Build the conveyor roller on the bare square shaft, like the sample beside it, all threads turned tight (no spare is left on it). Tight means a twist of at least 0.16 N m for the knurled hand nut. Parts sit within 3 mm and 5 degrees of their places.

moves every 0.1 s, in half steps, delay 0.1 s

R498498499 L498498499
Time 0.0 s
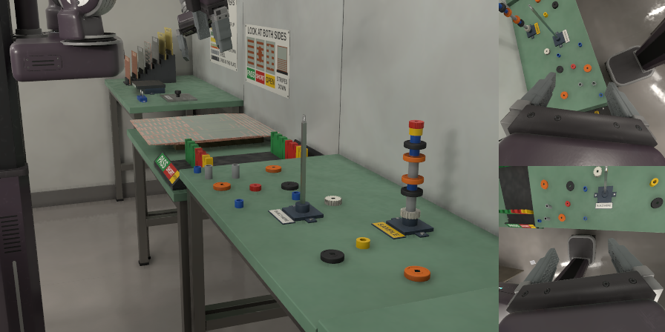C516 R475531607513595530552520417094e421425595 L460545702521581445406532512094e416441713

B500498500
B501492500
B502484500
B503475500
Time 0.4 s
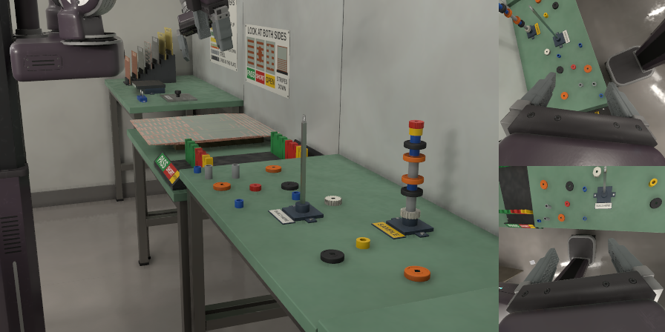C516 R476530605513595530552519416094e423425592 L462546700521581444406533512094e418441710

R502502490 L502498490 B503467500
B504460500
B505454500
B505448500
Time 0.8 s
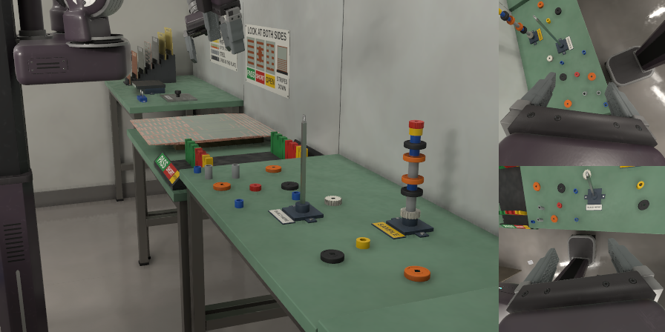C516 R484531589513595530552520417094e431425577 L470545684521581445406532512094e426440695

B506443500
B506439500
B507435500
B507432500
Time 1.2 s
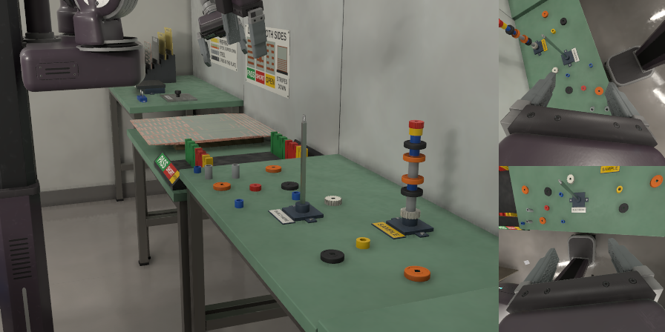C516 R497530566513595530552519417094e443425554 L482546660521581445406532512094e438441672

B507430499
B507430499
B507431500
B507433500
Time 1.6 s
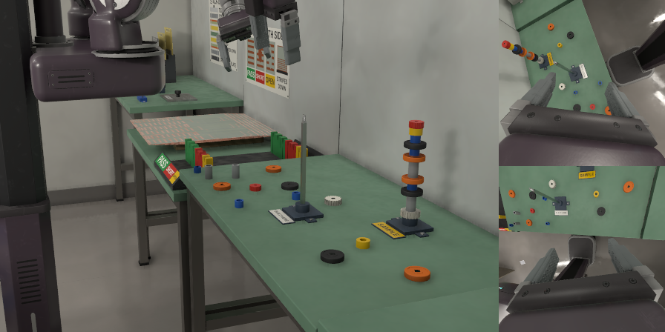C516 R511531538512595530551520417094e457425526 L497545632520581445406532513094e452441644

B507435500
B507439500
B506442500
B505448500
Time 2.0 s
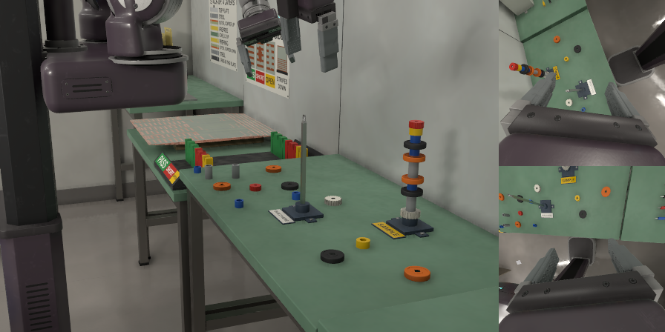C516 R524531513512595530551520417094e470425502 L510545608520581445406532513094e465441620

B505453500
B504460500
B503467500
B503475500
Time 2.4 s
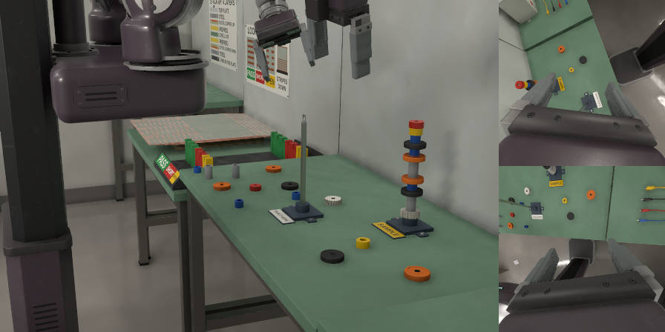C516 R532531498512595530551520417094e477425489 L517545593520581445406532513094e472440607

B502483500
B501491500
hold
hold
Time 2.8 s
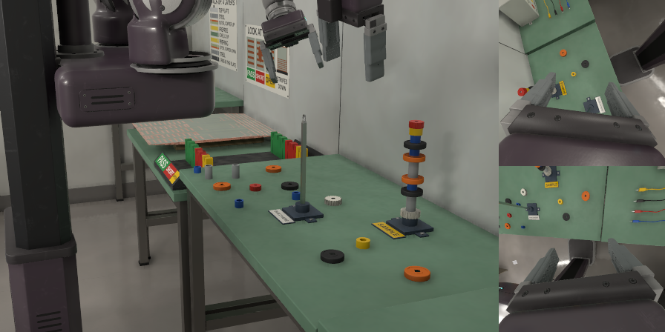C516 R535531493512595530551520417094e481425482 L520545587520581445406532513094e475441599

L491508516497494501500
L490520528497488501493
L486534546497480503500
L480544561496472505494
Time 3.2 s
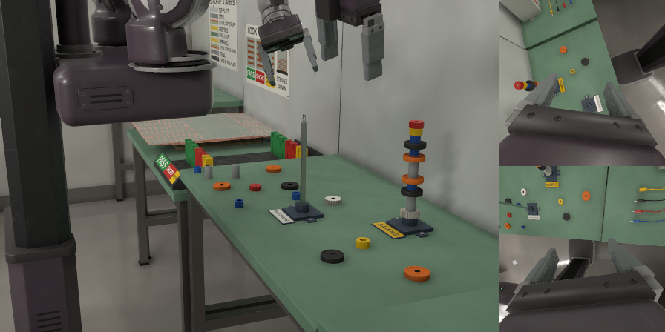C516 R534531493513595530551520417094e481425482 L519549592523580445405532506087e476442602

L475550572494468504500
L472554579494466504494
L471556581493466506500
L475556578491466505495
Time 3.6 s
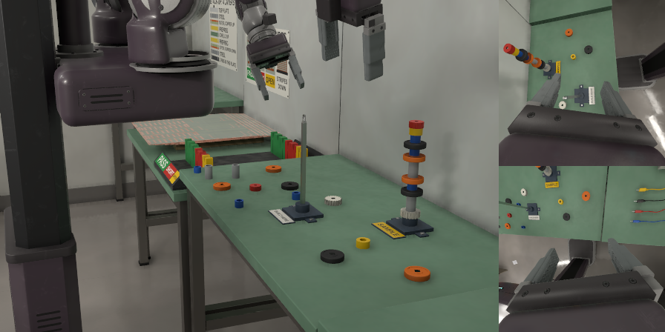C516 R534531493513595530551520417094e481425482 L514560608533578447406528482075e474450615

L481556575492466503500
L487556571494466504497
L495556563494466504500
L505554554492466503497
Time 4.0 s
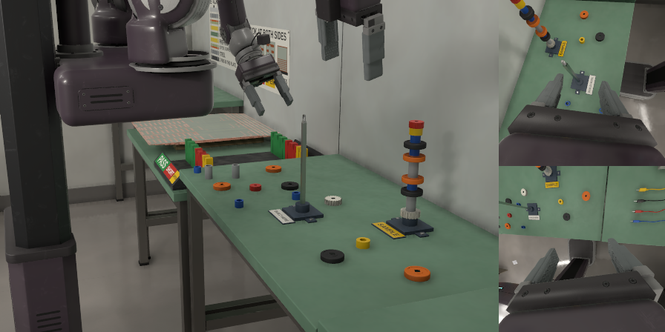C516 R534531493513595530551520417094e481425482 L511574626545576453414522454067e470466631

L514554548492466503500
L521556542492466503500
L531556533493466501500
L540554528491464500500
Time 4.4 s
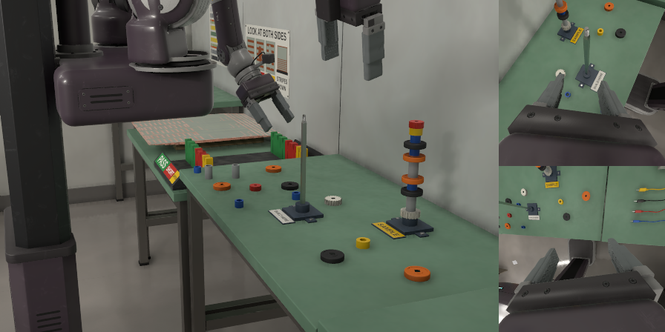C516 R534531494513595530551520417094e481425482 L515587635554574459428516433064e470479637

L550554521491464500500
L555554515491466500497
L564554508492466499500
L570554504492466499500
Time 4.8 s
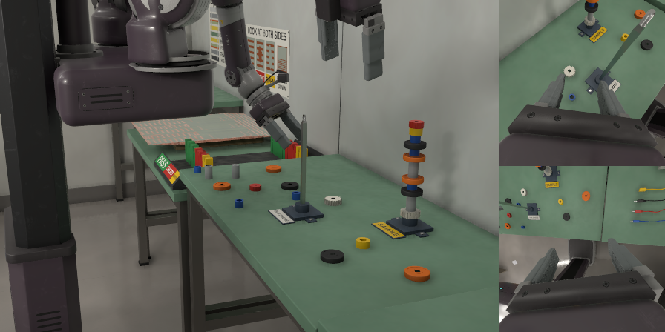C516 R534531494513595530551520417094e481425482 L527600639563571469447509416061e476493637

L572554501492464499500
L572552501492464499500
L570550500490468498500
L564546499493470497500
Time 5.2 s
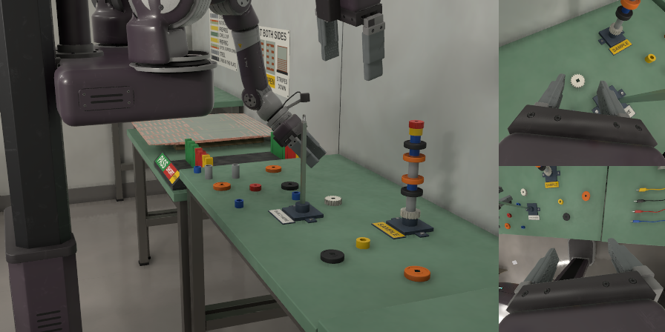C516 R534531493513595530551520416094e481425482 L542612639569569480470502405061e484508631

L548534499494476498500
L530522500496484498500
L515510500
hold
